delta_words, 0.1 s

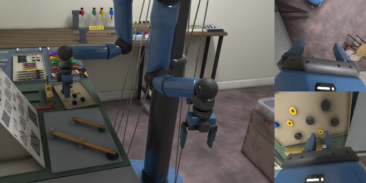R -309 761 1425, 0 100 0, 41 0 -91, 31. L 265 666 930, 0 100 0, 99 0 14, 94. Base. Camera 1604, 3 45 89, 100 -7 0

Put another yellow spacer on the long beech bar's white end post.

R down 10 near 1 L right 0 B500500500
